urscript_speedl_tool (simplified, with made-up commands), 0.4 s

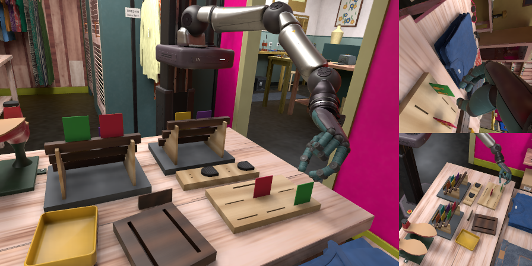R 255 256 477, -58 77 -28, 39 -4 -92, 19, tips 15 30 124, 23 64 126, 7 64 125, -10 40 66, -22 39 60. Base. Camera 355, 2 36 93, 100 -6 0

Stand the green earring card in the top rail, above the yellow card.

speedl(in_tool([0.006, 0.001, 0.004, 0.00, 0.00, -0.02]), a=5)
rq_move(203)
set_thumb([0.000, 0.000, 0.000])
set_index([0.000, 0.000, 0.000])
set_middle([0.000, 0.000, 0.000])
set_ring([0.000, 0.000, 0.000])
set_little([0.000, 0.000, 0.000])
set_base([0.000, 0.000, 0.000])
